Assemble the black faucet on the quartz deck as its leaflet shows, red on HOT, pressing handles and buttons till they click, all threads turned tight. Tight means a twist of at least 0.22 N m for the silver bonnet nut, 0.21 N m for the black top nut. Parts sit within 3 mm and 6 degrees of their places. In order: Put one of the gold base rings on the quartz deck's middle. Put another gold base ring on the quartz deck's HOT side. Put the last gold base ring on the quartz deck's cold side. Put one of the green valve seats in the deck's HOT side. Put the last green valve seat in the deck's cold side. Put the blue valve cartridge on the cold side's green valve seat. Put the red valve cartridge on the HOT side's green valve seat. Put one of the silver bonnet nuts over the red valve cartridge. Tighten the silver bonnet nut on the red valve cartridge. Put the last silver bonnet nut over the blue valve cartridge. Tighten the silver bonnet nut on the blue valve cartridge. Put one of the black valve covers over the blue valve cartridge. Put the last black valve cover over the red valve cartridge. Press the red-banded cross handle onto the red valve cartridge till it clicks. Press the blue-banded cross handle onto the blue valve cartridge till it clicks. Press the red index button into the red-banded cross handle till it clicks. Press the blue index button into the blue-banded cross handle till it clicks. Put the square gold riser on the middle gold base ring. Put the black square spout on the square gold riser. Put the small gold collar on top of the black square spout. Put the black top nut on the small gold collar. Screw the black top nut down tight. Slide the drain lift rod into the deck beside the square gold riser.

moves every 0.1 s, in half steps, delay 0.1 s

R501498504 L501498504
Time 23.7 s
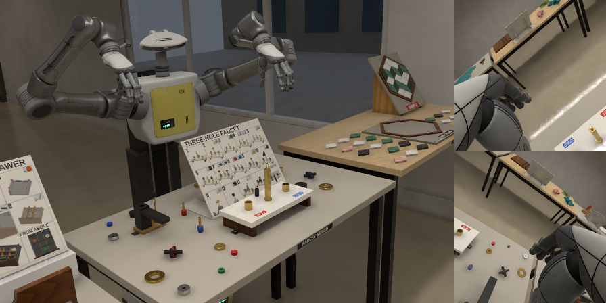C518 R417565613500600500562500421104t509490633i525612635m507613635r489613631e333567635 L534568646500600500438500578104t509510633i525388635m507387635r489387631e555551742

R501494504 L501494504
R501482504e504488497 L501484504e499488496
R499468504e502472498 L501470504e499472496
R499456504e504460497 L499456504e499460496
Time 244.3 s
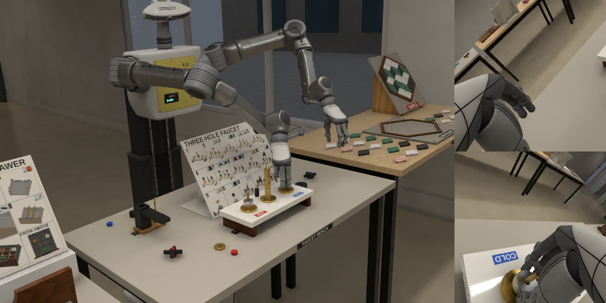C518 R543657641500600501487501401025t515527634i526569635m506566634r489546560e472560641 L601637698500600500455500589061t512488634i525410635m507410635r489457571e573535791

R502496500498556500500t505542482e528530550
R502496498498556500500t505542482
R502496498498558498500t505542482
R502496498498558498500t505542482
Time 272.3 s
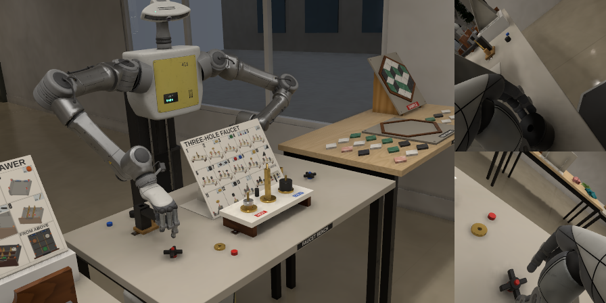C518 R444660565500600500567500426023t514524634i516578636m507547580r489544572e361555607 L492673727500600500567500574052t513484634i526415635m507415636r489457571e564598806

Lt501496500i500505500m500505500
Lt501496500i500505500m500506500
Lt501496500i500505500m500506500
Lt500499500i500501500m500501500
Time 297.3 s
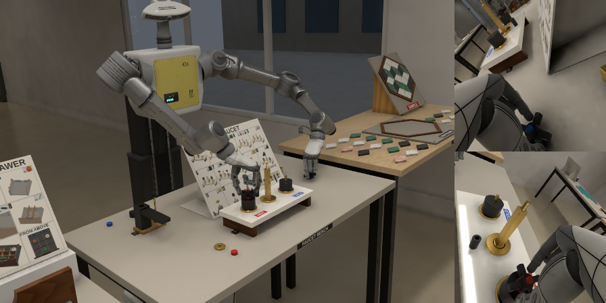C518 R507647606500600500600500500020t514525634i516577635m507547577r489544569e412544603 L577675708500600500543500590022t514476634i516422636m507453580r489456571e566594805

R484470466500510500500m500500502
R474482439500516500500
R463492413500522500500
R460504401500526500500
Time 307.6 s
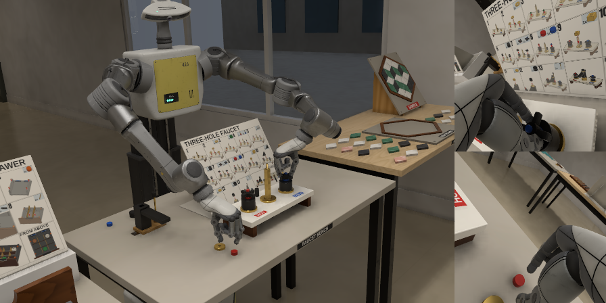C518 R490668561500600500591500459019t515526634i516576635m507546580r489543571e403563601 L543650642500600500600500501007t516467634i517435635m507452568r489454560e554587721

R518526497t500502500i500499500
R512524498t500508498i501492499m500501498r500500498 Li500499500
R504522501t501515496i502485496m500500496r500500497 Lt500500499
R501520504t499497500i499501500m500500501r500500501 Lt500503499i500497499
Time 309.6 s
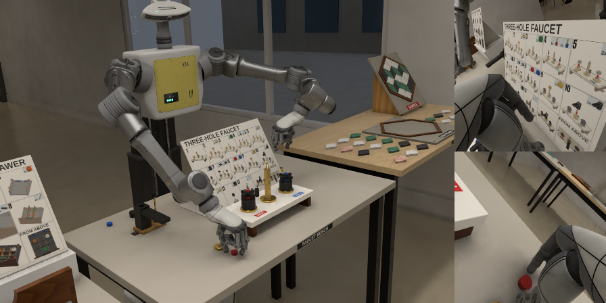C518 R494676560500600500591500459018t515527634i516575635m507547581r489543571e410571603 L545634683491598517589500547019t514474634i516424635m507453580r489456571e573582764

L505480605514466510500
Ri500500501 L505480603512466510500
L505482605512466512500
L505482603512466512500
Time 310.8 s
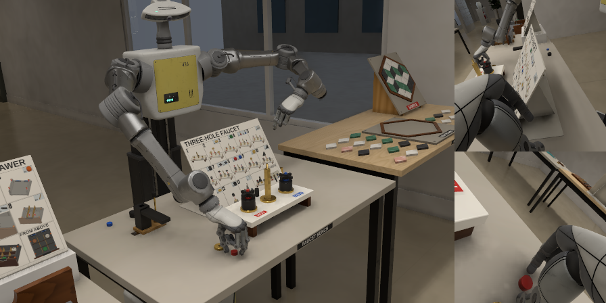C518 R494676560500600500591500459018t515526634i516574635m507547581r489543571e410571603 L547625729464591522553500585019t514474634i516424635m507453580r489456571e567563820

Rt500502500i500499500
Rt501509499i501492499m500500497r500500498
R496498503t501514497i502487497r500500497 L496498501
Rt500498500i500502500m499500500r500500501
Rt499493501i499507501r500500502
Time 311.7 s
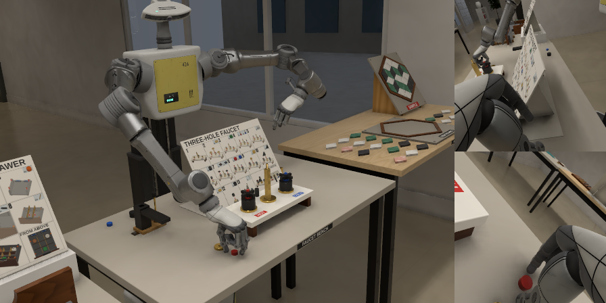C518 R494676560500600500591500459019t514526634i516575636m506547580r489543571e410571603 L547625729464591522553500585019t514474634i516424635m507453580r489456571e567563820

Lt498511502i501487502m499498516
Lt496523501i503478502m498485538
Ri500499500 Lt495530499i507472500m497456550
Lt496525497i508477498m498443537
Lm502456516
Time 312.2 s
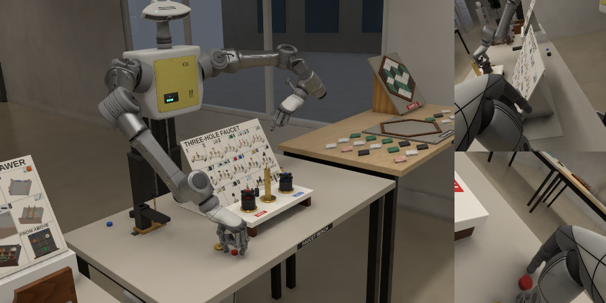C518 R494676560500600500591500459018t515526634i516575636m506547580r489543571e410571603 L547625729464591522553500585059t511496636i519401638m505439619r489456571e567563819

Ri500499499 Lm503472502
hold
Ri500499499
Lt500498501m500501500
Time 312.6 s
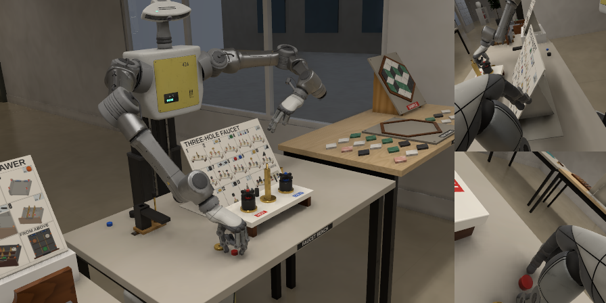C518 R494676560500600500591500459018t515526634i517574635m506547580r489543571e410571603 L547625729464591522553500585104t509510633i525390636m507389635r489456571e567563819

Ri500500501 Lt501494501i501502500m500505500
Ri500501501 Lt501491501i501505500m500509500
Lt502490500i500508499m500510500
Lt501493500m500511500
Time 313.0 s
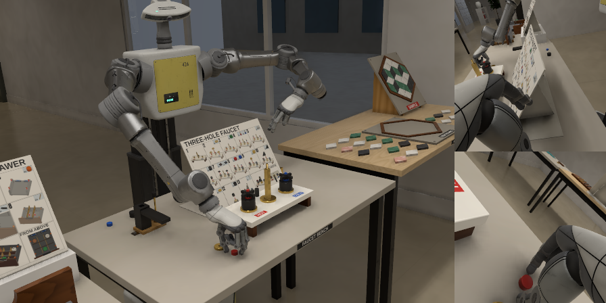C518 R494676560500600500591500459018t515526634i517574635m506547580r489543571e410571603 L547625729464591522553500585095t509505634i525395637m507393635r489456571e567563819

Ri499501500 Li500503498m500511500
Lt500498498i500503499m500511500
Lt501495500i500507500m500511500
Lt501491500i500510500m500505500
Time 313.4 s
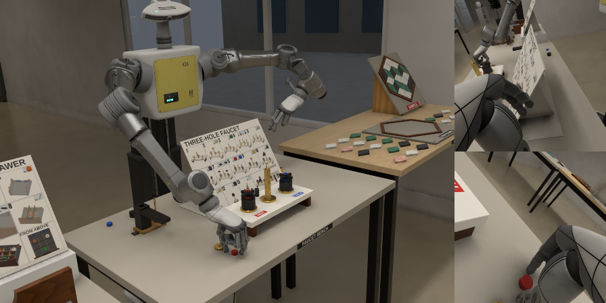C518 R494676560500600500591500459018t515526634i516574635m506547580r489543571e410571603 L547625729464591522553500585077t511498634i525400635m507407635r489456571e567563819

Lt502490500i500511500m500504500
Lt500499500i500501500
Lt500495500i500502500m500505499r500500498
Lt500499500i500502500m500501500r500500501
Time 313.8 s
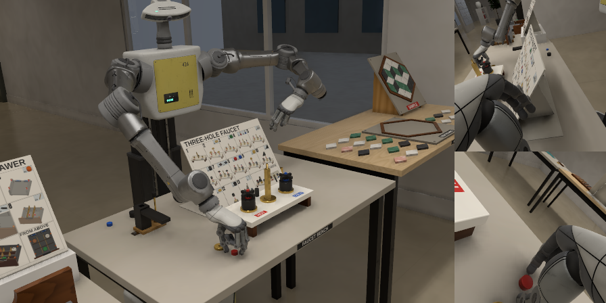C518 R494676560500600500591500459018t515526634i516574635m506547580r489543571e410571603 L547625729464591522553500585059t512488634i525411635m507414635r489456571e567563819

Lt501496500i500505500r500500501
Li500501500m500499500
Lt500494500i500502500m500502500r500500498
Lt500499500i500501500m500499500r499500500
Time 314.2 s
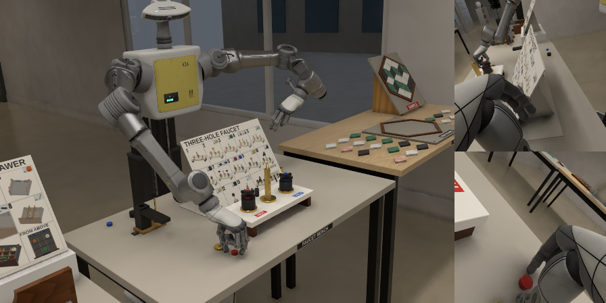C518 R494676560500600500591500459018t515526634i516574635m506547580r489543571e410571603 L547625729464591522553500585055t513486634i525414635m507415635r489456571e567563819

Li500501500r500500501
Lt500501500r500500501
hold
Ri499501500
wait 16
Ri501500500
Ri501500500
hold
Ri499500500
hold
hold
hold
hold
hold
hold
hold
hold
hold
hold
hold
hold
hold
hold
R496488503
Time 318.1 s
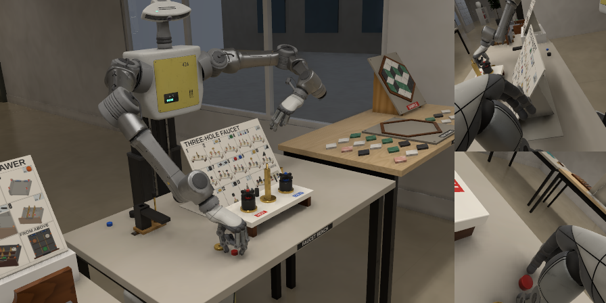C518 R494676560500600500591500459018t515526634i516575635m506547580r489543571e410571603 L547625729464591522553500585054t513484634i525414635m507414635r489456571e567563819

R496472503
R499458506500502500500
R503450516
R505436528500504500500
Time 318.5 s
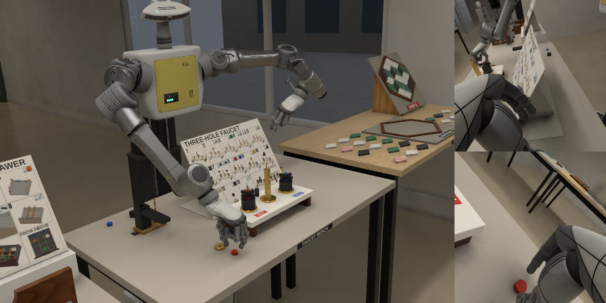C518 R494670561500600500591500459018t515526634i516575635m506547580r489543571e408566602 L547625729464591522553500585054t513484634i525414635m507414635r489456571e567563819

R508418539500504500500e493428497 Le503504493
R510410547500506502500e496420501
R512406551502506502500e499420504
R514414563502506502500e499430506
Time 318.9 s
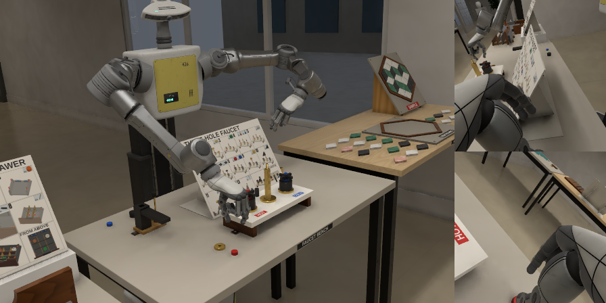C518 R496652569500600499589499455018t515526634i516575635m506547580r489543571e404553601 L546625729464591522553500585054t513484634i525414635m507414635r489456571e567563820

R518422572500508500500e503438508 L498498500
R522446586502510500500e511462506
R526470597502512502500
R528488599500512502500
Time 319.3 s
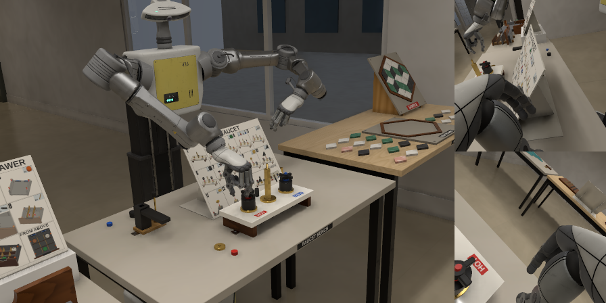C518 R501638586501600500586499449018t515526634i516575635m506547580r489543571e402541603 L546625729464591522553500585054t513484634i525414635m507414635r489456571e567563819

R528496595500512500500
R521504578502510500500
R511510555502506500500e535512504
R505516530500502500500
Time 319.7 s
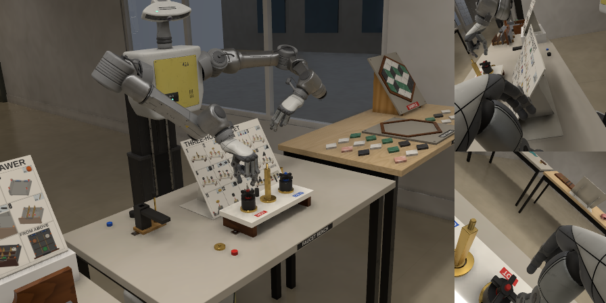C518 R507638604500600500581500442018t515526634i516575635m506547580r489543571e408543603 L547625729464591522553500585054t513484634i525414635m507414635r489456571e567563819

R500522512
R496518503
hold
R498500500
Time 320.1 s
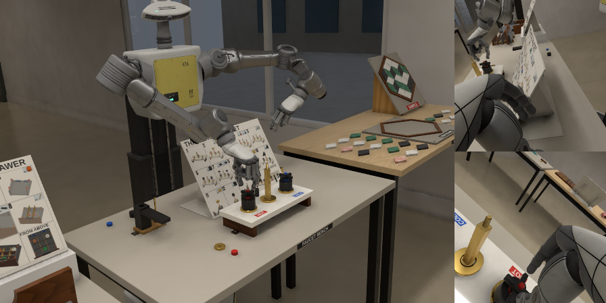C518 R508642607500600500581500441018t515526634i516575635m506547580r489543571e411546603 L547625729464591522553500585054t513484634i525414635m507414635r489456571e567563819

hold
hold
hold
R496498499
R495498497
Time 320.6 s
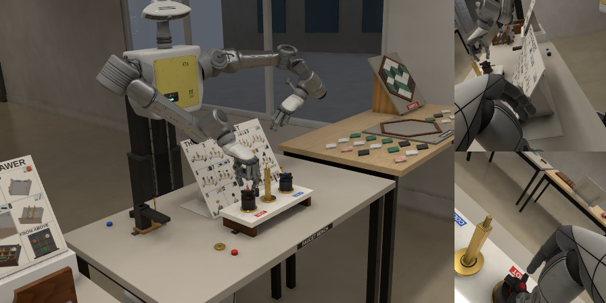C518 R508642607500600500581500441018t515526634i516575635m506547580r489543571e411546603 L547625729464591522553500585054t513484634i525414635m507414635r489456571e567563819

hold
hold
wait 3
R498478500
R497462494
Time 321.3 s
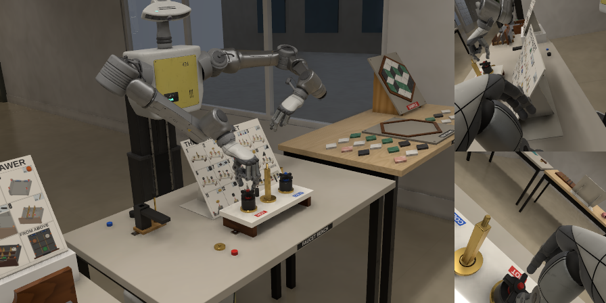C518 R508642606500600500581500441018t515526634i516575635m506547580r489543571e411546603 L547625729464591522553500585054t513484634i525414635m507414635r489456571e567563819

R489466469500498500500
R478482441500494500500
R472492417500488500500e476482500
R468500402500488500500
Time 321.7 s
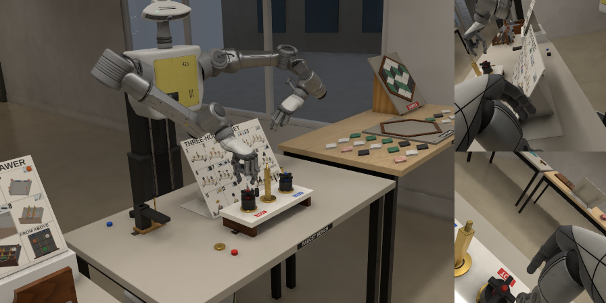C518 R506636600500600500582500443018t515526634i516575635m506547580r489543571e407541603 L547625729464591522553500585054t513484634i525414635m507414635r489456571e567563819

R469512400502488500500
R468530404500488500500
R472554417500490500500
R477574431500492500500
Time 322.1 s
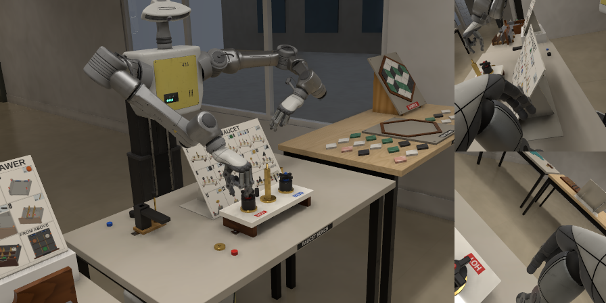C518 R499639579500600500587501452018t515526634i516575635m506547580r489543571e403540603 L547625729464591522553500585054t513484634i525414635m507414635r489456571e567563819

R480586442500494498500
R482592452498494498500
R486580462498494498500
R490564473
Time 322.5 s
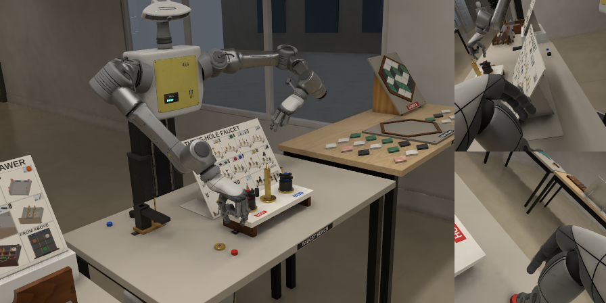C518 R495657565499600501590501457018t515526634i516575635m506547580r489543571e407553602 L547625729464591522553500585054t513484634i525414635m507414635r489456571e567563820

R492546485
R495530493
R497522496500498500500
R495520497
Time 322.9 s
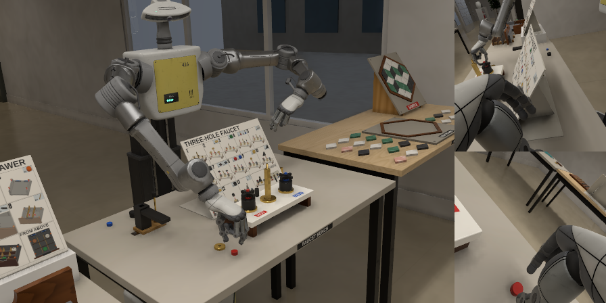C518 R494668560500600501591500458018t515526634i516575635m506547580r489543571e409563602 L547625729464591522553500585054t513484634i525414635m507414635r489456571e567563820

R498520498
R496522501
R496520501
R498516502
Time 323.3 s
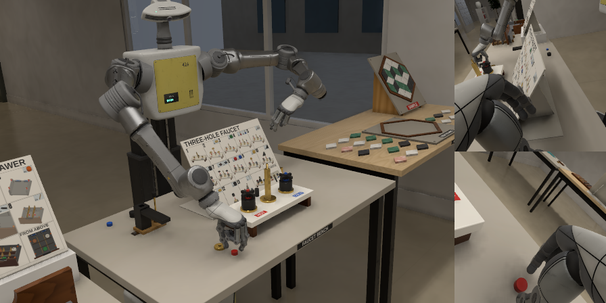C518 R494673560499600501591501459018t515526634i516575635m506547580r489543571e411567603 L547625729464591522553500585054t513484634i525414635m507414635r489456571e567563820

R498510502
hold
hold
hold
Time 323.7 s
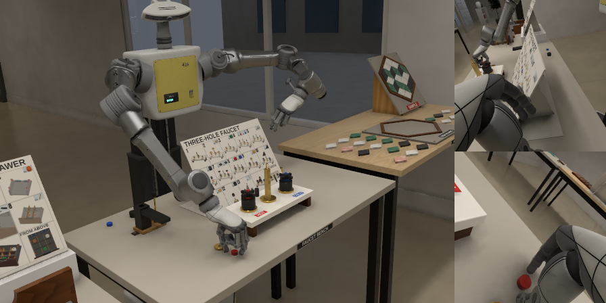C518 R494676560500600501591501459018t515526634i516575635m506547580r489543571e411569603 L547625729464591522553500585054t513484634i525414635m507414635r489456571e567563820

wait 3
R499498504
hold
R496498503
hold
hold
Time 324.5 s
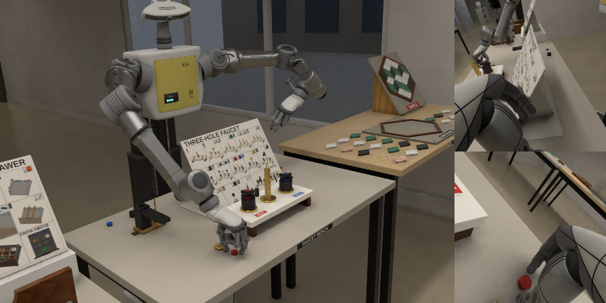C518 R494676560500600501591501459018t515526634i516575635m506547580r489543571e411569603 L547625729464591522553500585054t513484634i525414635m507414635r489456571e567563820

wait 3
R496494503
R491484506
R485476507
R483472507
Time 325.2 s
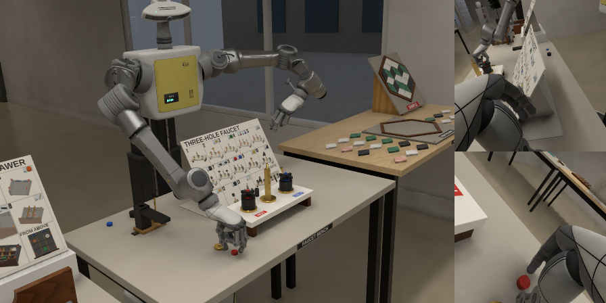C518 R493674560500600501591501459018t515526634i516575635m506547580r489543571e410568603 L547625729464591522553500585054t513484634i525414635m507414635r489456571e567563820

R483472509
R485474508
R489480508500500500500
hold
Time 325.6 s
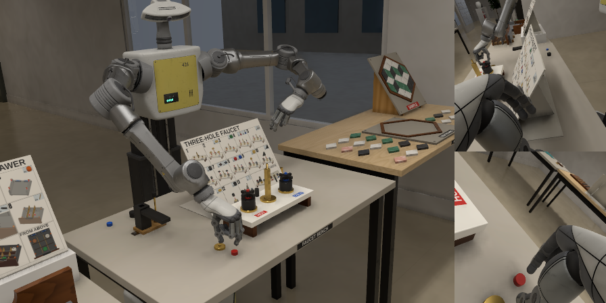C518 R490668562500600500591500459018t515526634i516575635m506547580r489543571e404564602 L546625729464591522553500585054t513484634i525414635m507414635r489456571e567563820

R496496503
hold
hold
R498500502
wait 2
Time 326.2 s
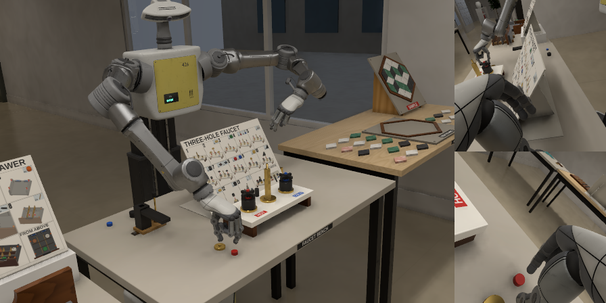C518 R490667562500600500591501459018t515526634i516575635m506547580r489543571e404562601 L547625729464591522553500585054t513484634i525414635m507414635r489456571e567563819

hold
R510512496
R519524493
R519528493
R513526494
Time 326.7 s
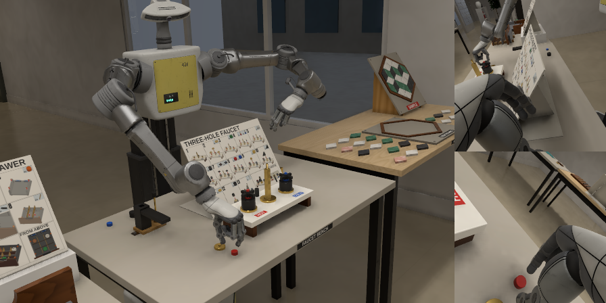C518 R492670561500600501591501459018t515526634i516575635m506547580r489543571e408565602 L546625729464591522553500585054t513484634i525414635m507414635r489456571e567563820

R504522497
R498520500
R496512503
hold
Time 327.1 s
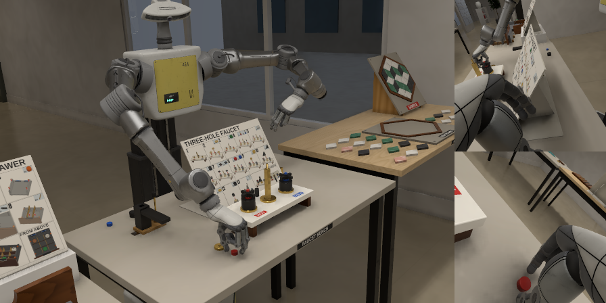C518 R494676560499600501591501459018t515526634i516575635m506547580r489543571e411569603 L547625729464591522553500585054t513484634i525414635m507414635r489456571e567563820

hold
Rt500501500i500498500
Rt501505500i500495500
hold
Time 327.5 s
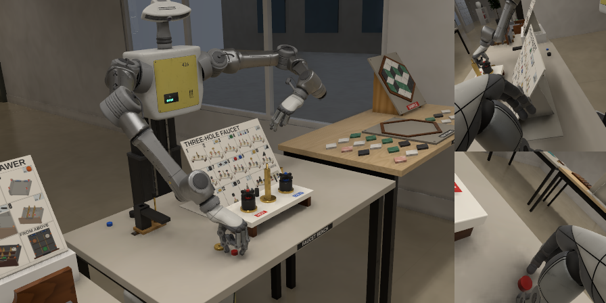C518 R494676560500600500591500459017t515527634i516574635m506547580r489543571e411570603 L547625729464591522553500585054t513484634i525414635m507414635r489456571e567563819

Ri500495500
Rt500503500i500494500
Rt501503500i501494500
Rt501503500i501493499
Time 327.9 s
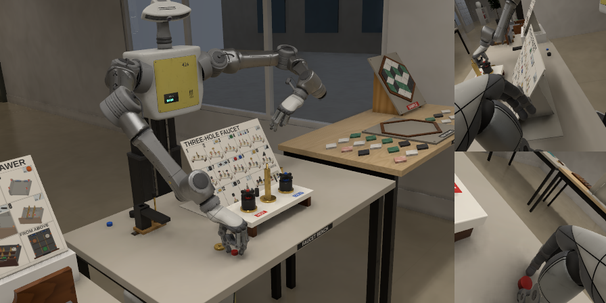C518 R494676560500600500591500459010t516532634i516570636m506547580r489543571e411570603 L547625729464591522553500585054t513484634i525414635m507414635r489456571e567563820

Rt501503500i501493499
Rt500501500i500496499
Rt501506498i501493498m500500498r500500498
Rt501507498i501492498m501500496r500500497
Rt501508498i501492498r500500497
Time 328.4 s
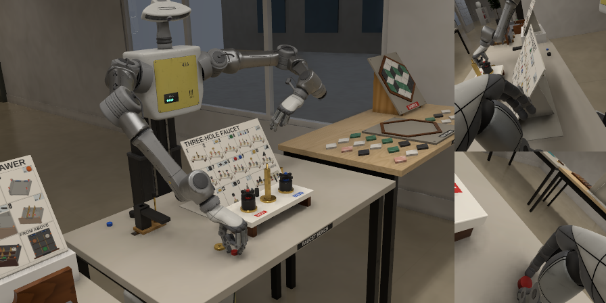C518 R494676560500600500591500459007t516533634i517566636m506547579r489543570e411570603 L547625729464591522553500585054t513484634i525414635m507414635r489456571e567563820

Rt501508498m500500497r500500497
Rt501507498m500500497r500500497
R496498501t501507498m500500497r500500497
R496484501
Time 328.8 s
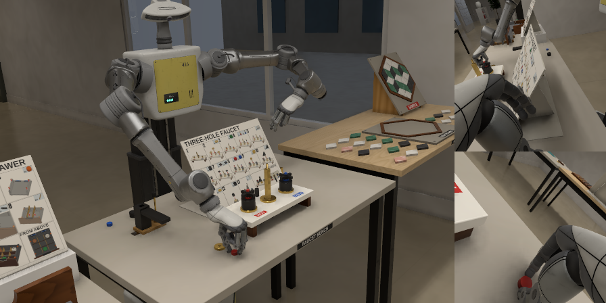C518 R494676560500600500591500459007t516534634i517566636m507547575r489544566e411570603 L547625729464591522553500585054t513484634i525414635m507414635r489456571e567563819

R496468503t500507499m500500497r500501497
R500454510
R501448520500502500500
R507430531500504500500t501508498m500501498r500501498e493444495
